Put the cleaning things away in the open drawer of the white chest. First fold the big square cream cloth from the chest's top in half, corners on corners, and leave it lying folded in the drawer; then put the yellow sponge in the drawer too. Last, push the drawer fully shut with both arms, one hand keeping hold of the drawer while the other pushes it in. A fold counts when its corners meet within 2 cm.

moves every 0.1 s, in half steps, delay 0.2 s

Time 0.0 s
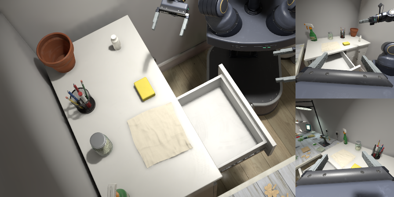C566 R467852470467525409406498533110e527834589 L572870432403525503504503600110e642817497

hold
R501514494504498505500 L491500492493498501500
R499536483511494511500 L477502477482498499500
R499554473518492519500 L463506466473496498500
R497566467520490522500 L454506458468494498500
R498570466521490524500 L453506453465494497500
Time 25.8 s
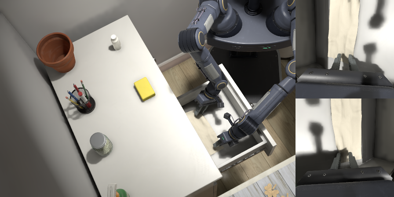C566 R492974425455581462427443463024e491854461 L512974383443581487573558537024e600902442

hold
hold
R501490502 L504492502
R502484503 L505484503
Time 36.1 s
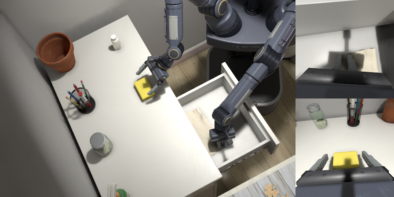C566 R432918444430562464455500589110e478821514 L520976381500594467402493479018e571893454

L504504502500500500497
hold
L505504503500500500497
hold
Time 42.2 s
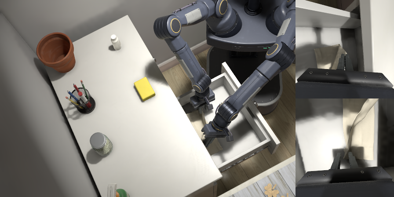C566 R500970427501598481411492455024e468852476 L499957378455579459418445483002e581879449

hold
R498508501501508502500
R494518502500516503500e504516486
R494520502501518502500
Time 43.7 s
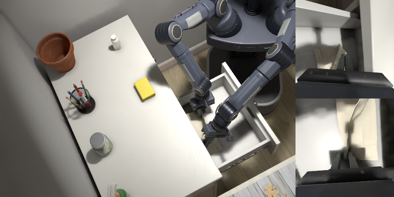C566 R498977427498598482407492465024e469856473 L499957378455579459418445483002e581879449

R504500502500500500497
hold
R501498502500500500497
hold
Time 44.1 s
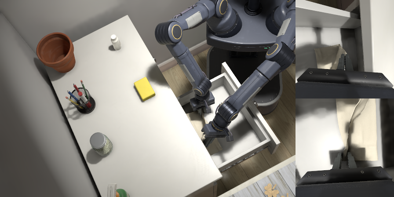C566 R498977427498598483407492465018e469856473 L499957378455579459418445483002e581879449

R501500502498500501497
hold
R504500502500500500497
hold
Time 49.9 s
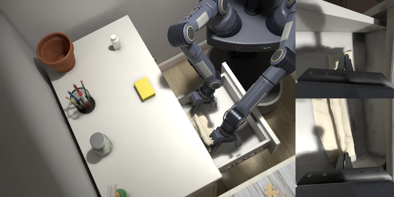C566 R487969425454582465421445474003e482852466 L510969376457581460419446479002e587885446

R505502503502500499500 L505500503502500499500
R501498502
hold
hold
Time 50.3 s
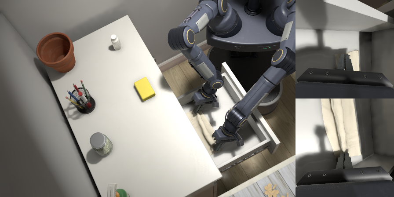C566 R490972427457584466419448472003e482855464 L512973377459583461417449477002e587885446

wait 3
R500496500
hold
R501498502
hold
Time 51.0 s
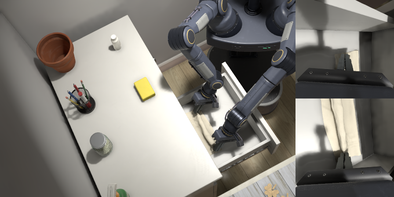C566 R490972427457584466420448472003e482854465 L512973377459583462417449477002e587885446

R504496505500500500521 L504496502500500500522
R507492505 L509492505
R507490505 L512490506
hold
R505488503 L504488505
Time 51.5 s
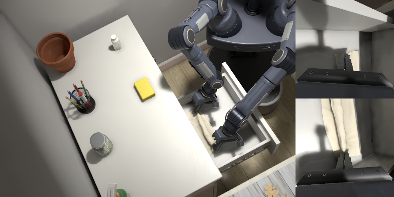C566 R490972427457584466419448472003e482854465 L513972378459583462417449477002e588884446

R509470505 L506470508
R509450508 L507448509
R507434505 L505434506
R504430502 L502428503
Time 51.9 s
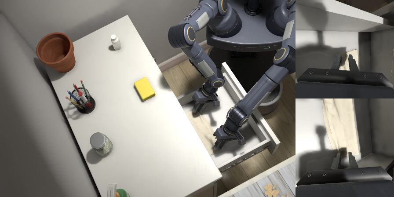C566 R491968428457584466419448472024e482851466 L514969378459583462417449477024e589880446

R501436502 L502436503
R501452502 L502452503
R502478503 L501478504
hold
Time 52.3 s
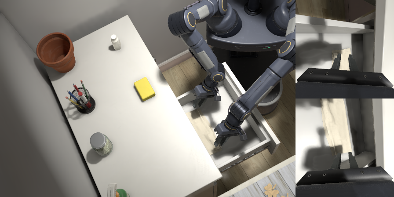C566 R492954428457584466419448472024e483840475 L515955379459583461417449477024e592870447

hold
L501498502
R497512500501498502500
R490540497506496501500e487534474
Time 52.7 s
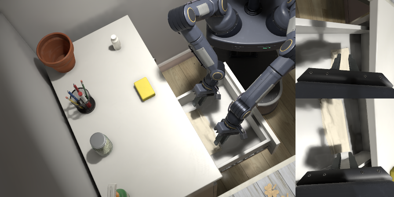C566 R492952428457584466419448472024e483838477 L515952379459583462417449477024e593869447

R486562496510494500500
R483572495511490501500
R489564499510492503500
R497548502506496501500
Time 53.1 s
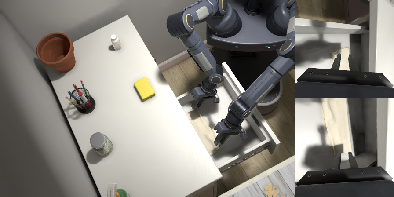C566 R490960427458585469420449468024e482844472 L515952379459583462417449477024e593869447

R504534505503498500500
R507526505
R508512504
R507490502
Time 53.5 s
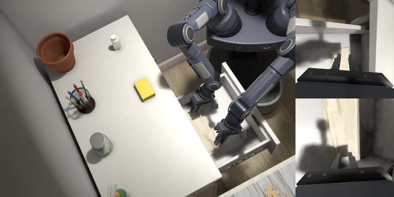C566 R488972427459586472422450462024e481852466 L515952379459583462417449477024e593869447

R507470502
R506456501497500500500
R507446502494504499500
R510434503492508499500
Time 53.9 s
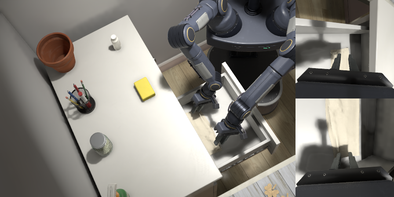C566 R490970428459586472422450462024e482852466 L515952379459583462417449477024e593869447

R511432504489508499500
R509436505489508499500
R507454505492506499500
R504478502
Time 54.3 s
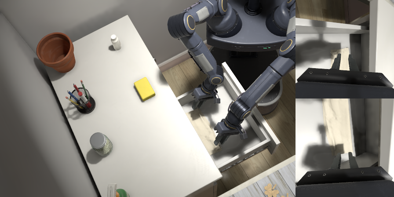C566 R492956428458585467420448469024e483839476 L515952379459583462417449477024e593869447

hold
hold
hold
R504468502494508499540 L508466507497508500536
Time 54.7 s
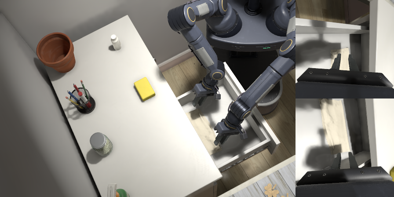C566 R492951428458584466419448472024e483837477 L515952379459583462417449477024e593869447

R505438503486518498540 L516434510497516500500
R507416505482522496540 L530420512497522500500
R504412505481524495540e500458558 L543426512497526500500
R492418506478526495540 L557436511496530501500
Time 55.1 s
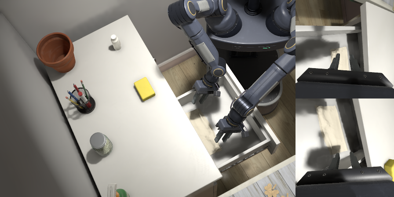C566 R493943428456582464417447483039e484833481 L517943380457582464416449484038e597865448

R482432509478528495540 L570452511494534499500
R469448512481528495535 L581468510494536499500e592500497
R457460513481528495500 L586476509494538499500e591508499
R450472514478526495500 L583478508494538499500
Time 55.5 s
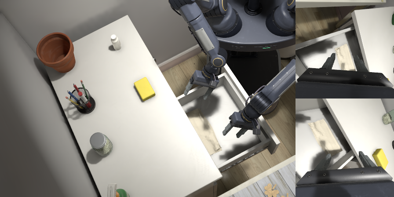C566 R490926430452578460413451509097e484825495 L530931383449582472414449507060e615859447

R444480513478526495500 L583478508496536498500
R437486517478528495500 L581482510496536498500
R435490518478528495500 L573484509496532501500e562534502
R435494518479526496500 L558486505497524500500e547532501
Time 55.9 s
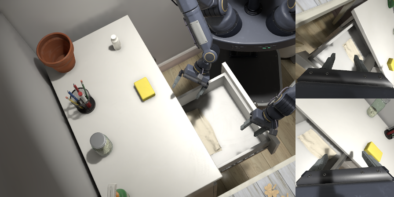C566 R478921432447574459416458534110e483821504 L549926384444581484419451532060e634861448

R434494519479526496500 L544490504497518500500e531520504
R434496519478528495500 L522494503499510498500
R434494519478528495500 L508498504
R432494518478526495500 L500500503500500500500
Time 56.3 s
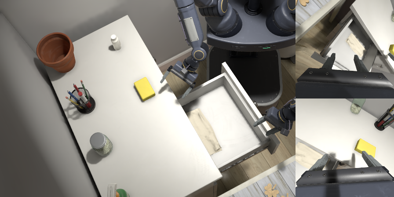C566 R463919436441569458424469556110e482820509 L560924385442581491426452547060e645866449

R432494518479526496500
R432496520479528496500
R432494520478528495500
R438494518481524495500
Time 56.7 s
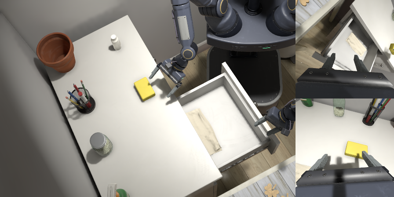C566 R448919440435565460436483575110e480820513 L561924385442581492426452547060e646866449

R444494516483522495500
R456496515486518496500 L501498502
R467496510489512499500
R482496506494508499500
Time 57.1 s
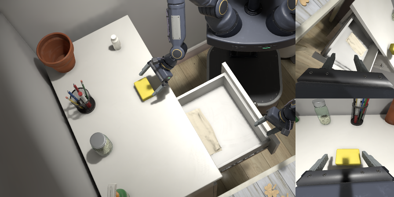C566 R434918444431562464452498588110e479820515 L560924385442581492426452547060e645866449

R495498504
hold
hold
hold
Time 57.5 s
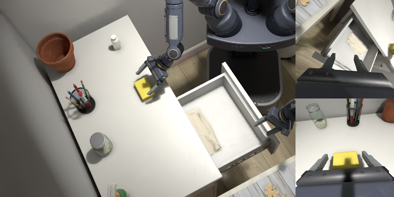C566 R431918444430562465455500589110e478821515 L560924385442581492426452547060e645866449

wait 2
R504498502
hold
R501498502
hold
R498502501
R496522498
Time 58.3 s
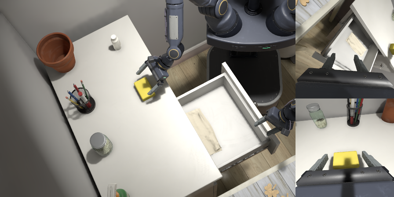C566 R432918444430562465455500589110e478821515 L560924385442581492426452547060e645866449

R491542495
R487550493
R489548496
R493540498
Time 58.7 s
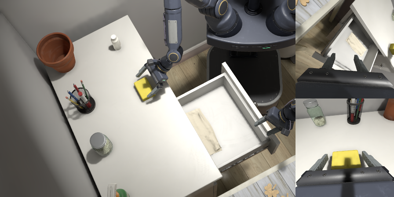C566 R430924443430562465455500589110e476823510 L560924385442581492426452547060e645866449

R496526498
R498512501
hold
hold
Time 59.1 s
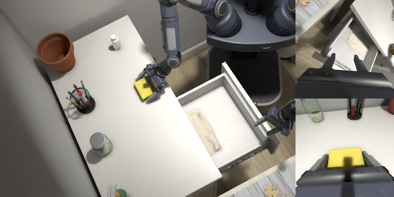C566 R428932442430562465455500589110e471828504 L560924385442581492426452547060e645866449

hold
R501498502498500501497
hold
hold
hold
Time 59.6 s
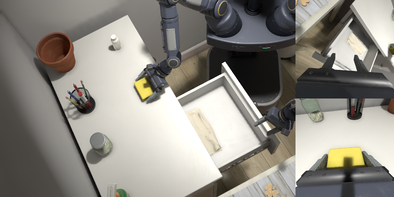C566 R428932442430561464455500589110e471829503 L560924385442581492426452547060e645866449

R501498502500500500497
hold
R501498502500500500497
hold
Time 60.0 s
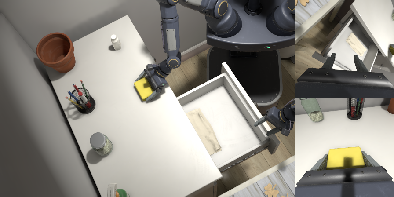C566 R428932442430561464455500589104e471829503 L560924385442581492426452547060e645866449

R501498502500500500497
hold
R501498502500500500497
hold
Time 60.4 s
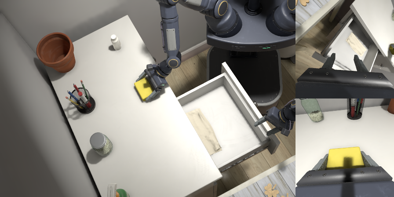C566 R428932442430562465455500589098e471829503 L560924385442581492426452547060e645866449

R501498502500500500497
hold
hold
hold
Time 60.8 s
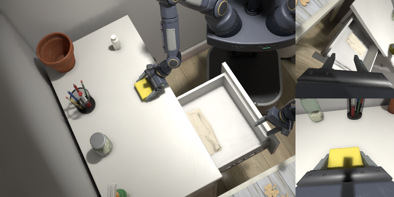C566 R428932442430562465455500589093e471829503 L560924385442581492426452547060e645866449

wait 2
R515480496500494500500 L508506529494506502500
R533462490500488500500 L515512557487512503500
R550452483500480500500 L520514571484516505500
R565454476500474500500 L518516575484516505500
R575468469500468500500 L519518576484516502500
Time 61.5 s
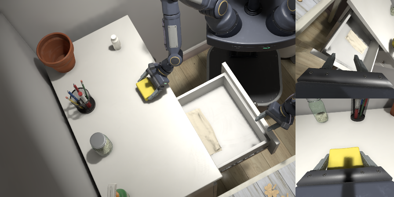C566 R433927440432562460449500586093e473826506 L562926393440580490430454554060e651865452

R584482467500464500500 L518520578482516504500
R584494467500464500500 L516526572484516505500
R584500467498464501500 L516532569485516504500
R585506469499464498500 L514542566485516504500
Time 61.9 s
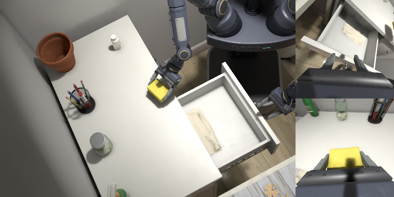C566 R450921433444562445430500571093e478822512 L566930409437576487438460568060e663863460

R585508469499464498500 L511550560485514504500
R583508470500464500500 L508558552487512503500
R582508471500464500500 L505564545490512503500
R580508472500464500500 L504566540490512503500
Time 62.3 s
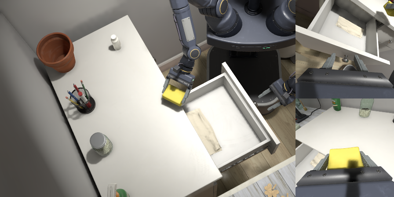C566 R468923426461561432413500550093e478822510 L569940423433573486447467578060e671865465

R580506472500464500500 L504562535490510503500
R580506472499464498500 L502550529491508502500
R583508473499464498500 L503540523493506501500
R581508474500464500500 L501522514
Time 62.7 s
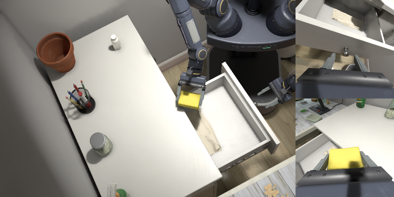C566 R488925419484562423402500521093e476825504 L570956431430570486455473585060e673874463

R583506473500464500500
R583506473500464500500
R584510474500464500500
R584516474499464498500
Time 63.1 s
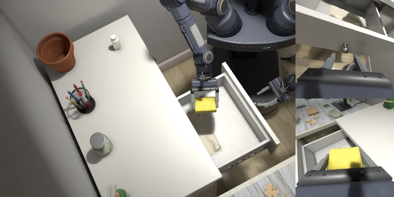C566 R507927412505562422400500494093e475829497 L570959433430570485457474586060e673874463

R585526476499464498500
R579548478500466500500
R571568480500470500500
R546584487499480498500
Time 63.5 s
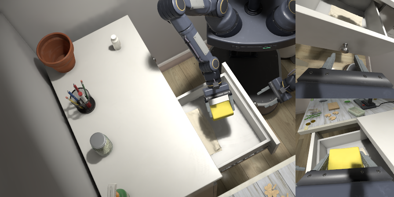C566 R523932407523562425405500470093e473835489 L570958433430570485456474586060e672874463

R528596493499488498500
R514598499500494500500
R508598501
R504588502500498500500
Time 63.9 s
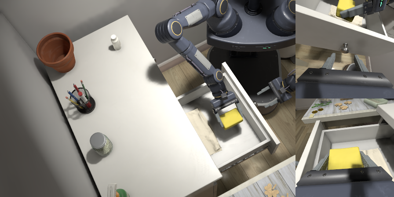C566 R533952404534562429410500457093e469854474 L570959433430570485456474586060e672874463

R504576502
R503554500e498554484
R503538500500498500500e501536489 Le499500498
R501520502
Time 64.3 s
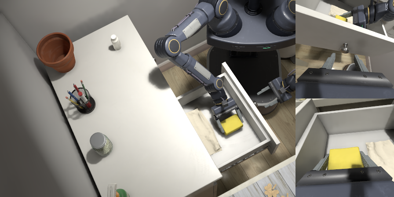C566 R534971404535562429410500456093e465877466 L570959433430570485456474586060e673874463

hold
hold
hold
hold
hold
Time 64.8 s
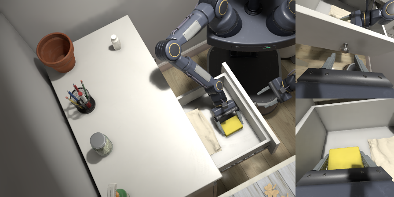C566 R534974404535562430411500455093e465879465 L570959433430570485457474586060e672873463

R498498501 L497500500
hold
hold
hold
R500498503500500500517
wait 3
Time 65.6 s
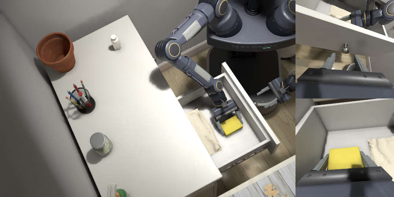C566 R534974404535562430411500455093e465879465 L570959432430570485457474586060e672874462

hold
hold
hold
hold
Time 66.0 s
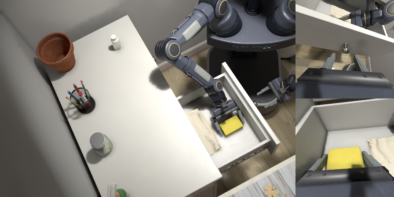C566 R534974404535562430411500455110e465879465 L570959432430570485457474586060e672874462

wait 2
R500488500
R500470500
R501448504500502500500
R502432509500506503500
R502422516502510506500 L493506501
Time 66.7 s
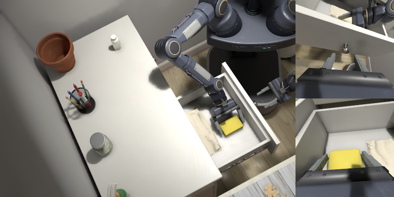C566 R534970404535562430411500455110e465876466 L570959432430570485457474586060e672874462

R506414523507516509500 L480516498
R506414531509522511500 L472522494
R507416535508524514500e593380534 L472524494
R506422533507522512500e587394543 L472522497
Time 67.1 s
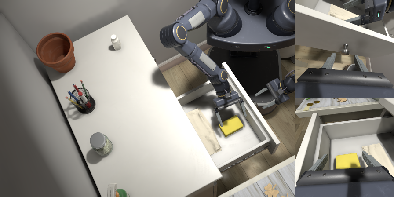C566 R535952408525566429407497464110e473856469 L567961432430570486457474586060e669874460

R507432528506520511500e569418545 L475520497
R503454520506514508500e546448535 L481514495
R501480512e521478517 L492506499
R500496503500502500500
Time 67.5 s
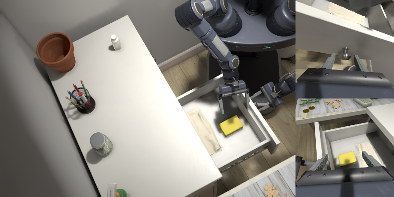C566 R536936414508570430403490479110e490833478 L561966430430570486457474586060e660874454

hold
hold
R508498529504508505460 L500494503500500500460
R515496557506518511460 L500490503500500500460
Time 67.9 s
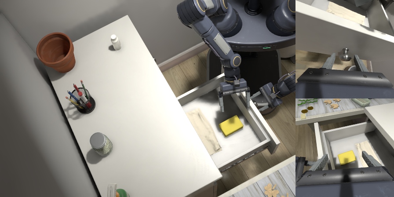C566 R536936415507571430402490480110e493830480 L560967430430570485457474586060e658874453

R519496569507522512460 L501492502500500500460
R519498569507522512460 L498496501500500500460
R519500572508522514460 L498498501500500500462
R517498573510524513460
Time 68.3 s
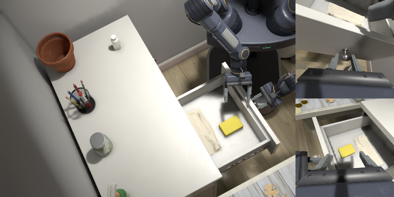C566 R539935426493574433402484492087e500827481 L561965430430570486457474586038e659873453

R517498573509524511460
R517498570507522512460
R517498570508522514462
R517500570509522511500
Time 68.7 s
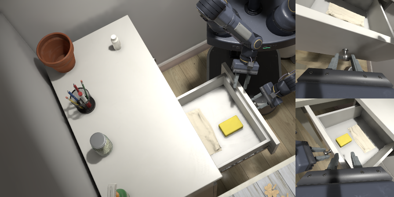C566 R543935442475576441404474508031e512826481 L560965430430570485456475586038e658873453

R515512567509522511500
R511526555507520509500 L498498501501500502500
R502546532
R492558509501504502500
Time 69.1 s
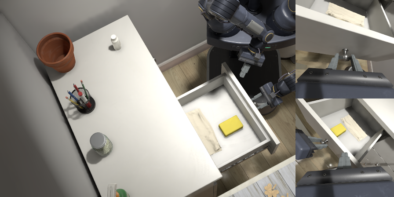C566 R547937458457577452410464523000e528828478 L561966430430570485457475587038e658872453

R488554497
R489538496
R494520499
hold
